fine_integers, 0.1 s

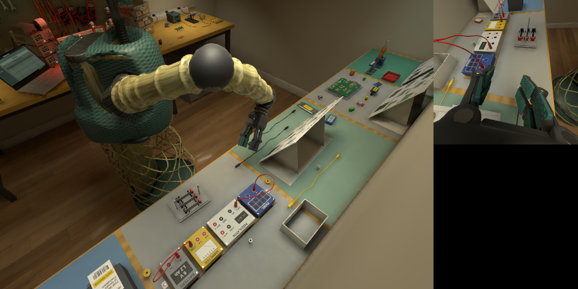R 608 -259 154, -31 -67 -67, -67 65 -35, 54. Base. Camera 548 -954 893, -8 68 -73, 100 8 -3
60835,-25920,15364,7886,-23265,7933,5438,0,0,0

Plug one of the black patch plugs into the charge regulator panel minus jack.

59966,-25958,13799,7799,-21820,7260,5437,13,0,3
